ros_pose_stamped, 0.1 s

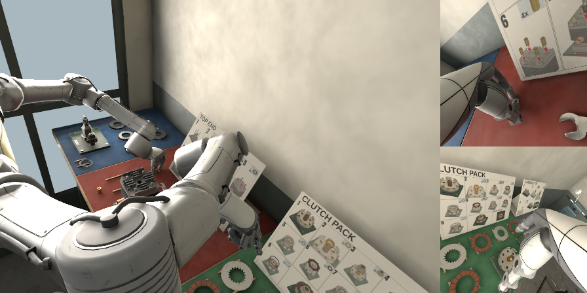R 504 -441 1171, 0 0 -100, 51 -86 0, 74, tips 9 -10 133, 16 112 134, 7 47 81, -11 43 71. L 625 204 855, 3 2 -100, -86 -50 -3, 0, tips 18 -39 122, 19 -63 124, 7 -47 75, -11 -43 66. Base. Camera 155 -748 1757, 53 62 -58, 80 -59 11
right_pose: {position: {x: 0.5038, y: -0.4414, z: 1.1708}, orientation: {x: -0.965, y: -0.262, z: 0.002, w: 0.001}}
right_gripper: {position: 0.0736}
right_thumb: {thumb_x: 0.0087, thumb_y: -0.0104, thumb_z: 0.1329}
right_index: {index_x: 0.0165, index_y: 0.1117, index_z: 0.1345}
right_middle: {middle_x: 0.0069, middle_y: 0.0472, middle_z: 0.0806}
right_ring: {ring_x: -0.0106, ring_y: 0.0432, ring_z: 0.0710}
left_pose: {position: {x: 0.6248, y: 0.2041, z: 0.8551}, orientation: {x: -0.867, y: 0.498, z: -0.007, w: 0.014}}
left_gripper: {position: 0.0000}
left_thumb: {thumb_x: 0.0177, thumb_y: -0.0388, thumb_z: 0.1221}
left_index: {index_x: 0.0188, index_y: -0.0632, index_z: 0.1239}
left_middle: {middle_x: 0.0072, middle_y: -0.0468, middle_z: 0.0746}
left_ring: {ring_x: -0.0112, ring_y: -0.0435, ring_z: 0.0660}
base: {forward: 0.0000, left: 0.0000, turn_left: 0.000}

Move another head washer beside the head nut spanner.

right_pose: {position: {x: 0.5039, y: -0.4414, z: 1.1709}, orientation: {x: -0.965, y: -0.262, z: 0.002, w: 0.000}}
right_gripper: {position: 0.0732}
right_thumb: {thumb_x: 0.0091, thumb_y: -0.0106, thumb_z: 0.1333}
right_index: {index_x: 0.0165, index_y: 0.1118, index_z: 0.1345}
right_middle: {middle_x: 0.0062, middle_y: 0.0471, middle_z: 0.0807}
right_ring: {ring_x: -0.0106, ring_y: 0.0433, ring_z: 0.0708}
left_pose: {position: {x: 0.6252, y: 0.2047, z: 0.8636}, orientation: {x: -0.867, y: 0.498, z: -0.007, w: 0.013}}
left_thumb: {thumb_x: 0.0177, thumb_y: -0.0428, thumb_z: 0.1212}
left_index: {index_x: 0.0188, index_y: -0.0592, index_z: 0.1218}
left_middle: {middle_x: 0.0072, middle_y: -0.0468, middle_z: 0.0727}
left_ring: {ring_x: -0.0112, ring_y: -0.0440, ring_z: 0.0640}
base: {forward: 0.0001, left: 0.0000, turn_left: 0.000}
